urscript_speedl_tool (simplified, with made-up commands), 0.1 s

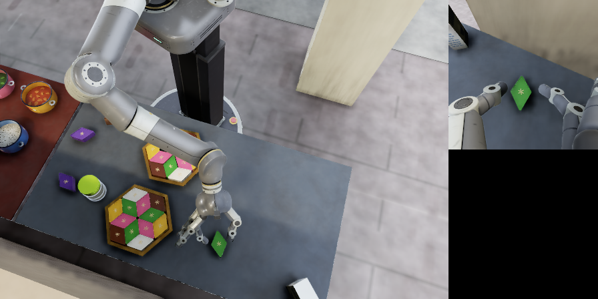R -5 1142 186, 9 69 -71, -99 0 -13, 60, tips 0 -43 176, 30 125 157, 0 40 178, -30 121 160. Camera 2034, 1 92 40, 100 -2 0

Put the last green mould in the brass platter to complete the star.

speedl(in_tool([-0.025, -0.012, 0.042, 0.00, 0.00, 0.00]), a=5)
rq_move(154)
set_thumb([0.000, 0.000, 0.000])
set_index([0.000, 0.000, 0.000])
set_middle([0.000, 0.000, 0.000])
set_ring([0.000, 0.000, 0.000])
